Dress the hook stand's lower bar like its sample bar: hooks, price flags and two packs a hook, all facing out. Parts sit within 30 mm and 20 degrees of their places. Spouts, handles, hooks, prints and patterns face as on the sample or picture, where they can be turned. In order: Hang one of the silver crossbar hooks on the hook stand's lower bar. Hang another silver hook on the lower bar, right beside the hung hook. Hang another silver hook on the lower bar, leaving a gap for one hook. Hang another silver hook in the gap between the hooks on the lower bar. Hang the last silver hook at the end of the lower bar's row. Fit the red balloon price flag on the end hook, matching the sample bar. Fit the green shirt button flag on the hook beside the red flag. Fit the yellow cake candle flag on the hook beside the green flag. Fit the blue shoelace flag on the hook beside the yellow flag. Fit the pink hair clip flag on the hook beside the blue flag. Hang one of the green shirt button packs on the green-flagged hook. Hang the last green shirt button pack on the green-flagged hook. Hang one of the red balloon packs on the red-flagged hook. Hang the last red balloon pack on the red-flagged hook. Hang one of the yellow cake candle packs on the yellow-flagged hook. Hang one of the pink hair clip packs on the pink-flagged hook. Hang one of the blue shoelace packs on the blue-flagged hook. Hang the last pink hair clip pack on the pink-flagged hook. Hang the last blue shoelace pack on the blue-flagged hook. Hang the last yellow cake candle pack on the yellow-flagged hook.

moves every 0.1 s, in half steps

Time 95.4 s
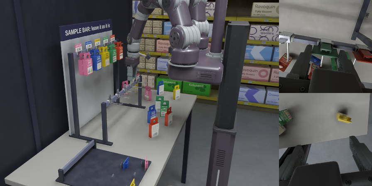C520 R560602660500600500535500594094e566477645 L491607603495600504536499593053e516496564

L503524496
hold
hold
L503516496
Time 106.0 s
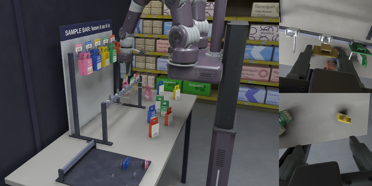C520 R560602660500600500535500594094e566477645 L482597581496600500535501594053e513485550

L503498496502500500500
hold
hold
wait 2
L501500496
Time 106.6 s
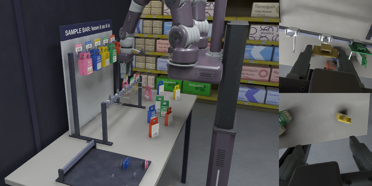C520 R560602660500600500535500594094e566477645 L483597581497600501535500594053e513485550

L501500494
hold
hold
hold
L502506498500502502500
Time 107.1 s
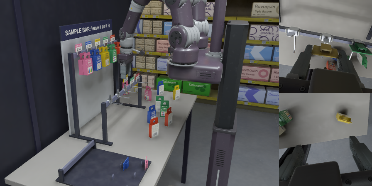C520 R560602660500600500535500594094e566477645 L483597581497600501535500594053e513485549

L504514499502504502500
L502516498504504503500
L501516496
L501518496
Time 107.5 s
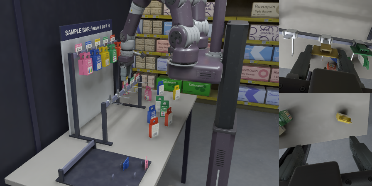C520 R560602660500600500535500594094e566477645 L483601581495600502537500593053e513487550

L501520496
L500522498
L502524498
L503524496
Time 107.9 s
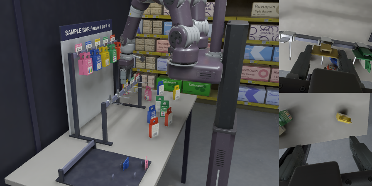C520 R560602660500600500535500594094e566477645 L482606581495600502537500593053e511490552

L503522496
L503520496
L503524496
hold
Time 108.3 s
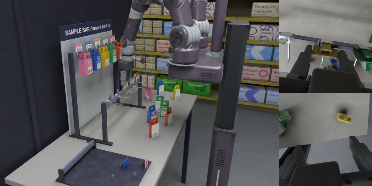C520 R560602660500600500535500594094e566477645 L482607581494600503537500593053e510491553

L503524496
hold
hold
L503516496
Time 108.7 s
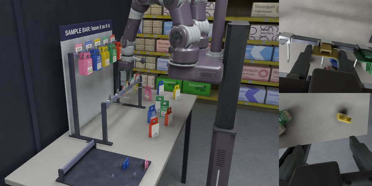C520 R560602660500600500535500594094e566477645 L482608581494600503537500593053e510492553

L503512496
L503506496
L503500496
hold
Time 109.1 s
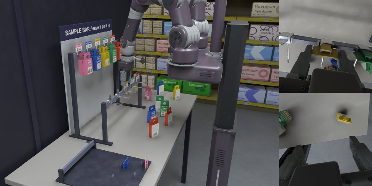C520 R559602660500600500535500594094e566477645 L482608581495600502537500593053e510491553

L503500496500500500513
hold
hold
L501498496
L501496496
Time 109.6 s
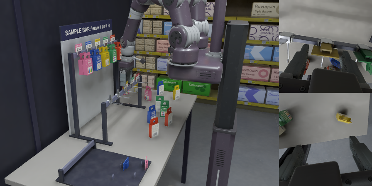C520 R560602660500600500535500594094e566477645 L483608581495600502537500593066e510491553

L501486496
L501474496502498498500
L500468486503490496500
L497466471503480496500
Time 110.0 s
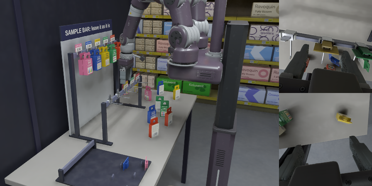C520 R560602660500600500535500594094e566477645 L482603580496600503534498594066e511488550

L492460448500464498500
L488454427498448498500
L485458406499432496500
L484468390499420496503
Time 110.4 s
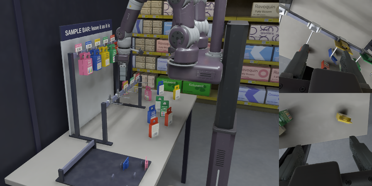C520 R560602660500600500535500594094e566477645 L480594565497600502497497600066e513480540

L483490384498412498500
L481510381498408498500
Re500500502 L481528383498408498500e478516448
L483540386498410500500
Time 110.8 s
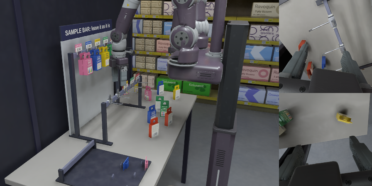C520 R560602660500600500535500594094e566477645 L476596541499600502436498576069e510479527

L482546388496412499500
L484546388496412499500
L484546388498410500500
L482546388498410500500
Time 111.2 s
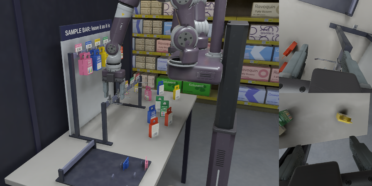C520 R560602660500600500535500594094e566477645 L472606517500600501402500520069e502486515

L482546388498410500500
L484548390496410499500
L491556395496414499500
L503566399496416499500
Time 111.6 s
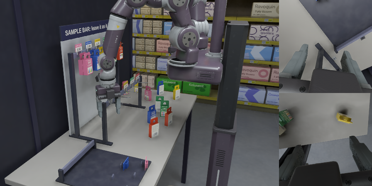C520 R559602660500600500535500594094e566477645 L468617494501600501411501455069e495496500

L519576412498422502500
L532586428498432502500
L546594445496444501500
L553596460496452501500
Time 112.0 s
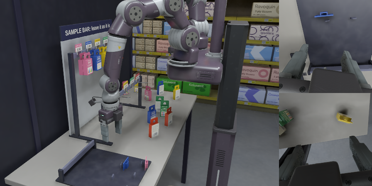C520 R559602660500600500535500594094e566477645 L474635477501600501445501417069e493512486

L555588475498464502500
L553576485498476502500
L540554492498484502500
L525534498
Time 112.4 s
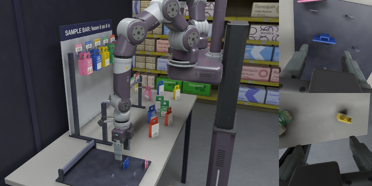C520 R559602660500600500535500594094e566477645 L484651473501600500463500407069e495525479

L512516500
L506504501500498500500
hold
hold
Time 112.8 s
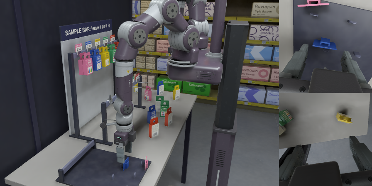C520 R560602660500600500535500594094e566477645 L486653473501600500465500406069e495527479

hold
hold
hold
L500498502
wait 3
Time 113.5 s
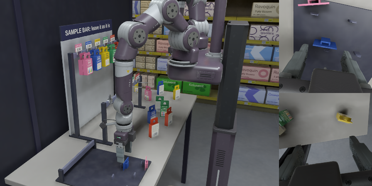C520 R559602660500600500535500594094e566477645 L485653473501600500465500406069e495527479

L506512501
L508524501500500502491
Re500500502 L508528501e508530503
L504526501
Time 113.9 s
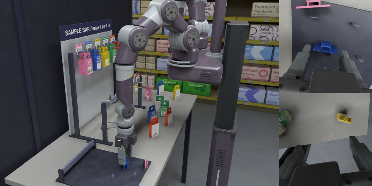C520 R559602660500600500535500594094e566477645 L486658474500600500465500406060e496532479

L502516500
hold
hold
L502498500500500500460
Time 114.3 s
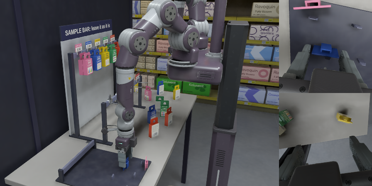C520 R559602660500600500535500594094e566477645 L487660474500600500465500406060e496534479

L502498500500500500460
L500498500500500500460
L500498500500500500490
L500498500500500500490
L502498500500500500490
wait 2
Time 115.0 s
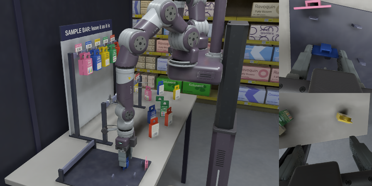C520 R560602660500600500535500594094e566477645 L487660474500600500465500406053e496534479

hold
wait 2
L500484500
L500466500
L495444505500504500500
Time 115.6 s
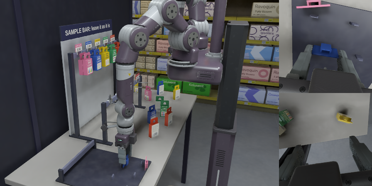C520 R559602660500600500535500594094e566477645 L486655474500600500464500407053e496530479

L487426514500508500500
L475410530500518500500
L462400542500530498500
L461396552500540498500
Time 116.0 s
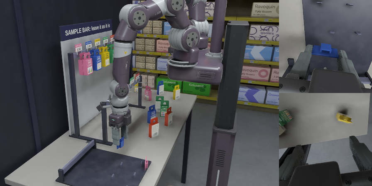C520 R560602660500600500535500594094e566477645 L480635481500600499449499414053e496513487

Re500500498 L464394559502548498500e501408557
Re501500496 L469398566502560498500e505410558
L476402571502572498500
L487410577502584498500
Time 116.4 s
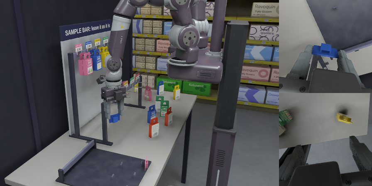C520 R559602660500600500535500594094e566477645 L473613495499600499415499447053e498493500

L496420583502592498500
L507436582502598498500
L515450580500600498500
L520460576502600500500
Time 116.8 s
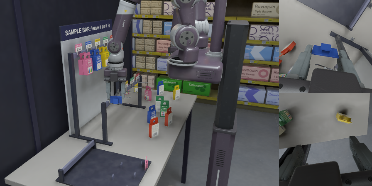C520 R560602660500600500535500594094e566477645 L475600513499600498402499518053e506482513

L522466575502600498500
L520472574500600498500
L515476578500600500500
L510484585502600500500
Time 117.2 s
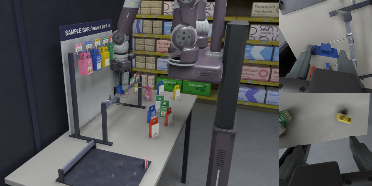C520 R560602660500600500535500594094e566477645 L479594530498600499440500580053e512476522

L503492590502600498500
L492500594502598500500
L486508595502594500500
L484514584500582500500
